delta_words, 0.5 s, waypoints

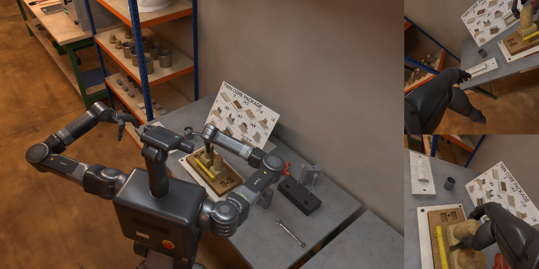R 31 1156 1121, -1 100 0, 16 0 99, 40, tips 15 18 125, 24 72 125, 6 73 126, -10 43 56, -22 41 51. L -371 1087 1159, 0 100 0, -62 0 -79, 96, tips 15 12 123, 21 -106 124, 4 -106 125, -13 -107 122, -28 -104 102. Base. Camera 2185, 0 69 72, 100 0 0

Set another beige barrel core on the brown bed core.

R right 2 down 1 near 1 cw 1 tipright 1 close 15t502523495i498489498m499488496r499500501l500500500 L right 0 B500500500
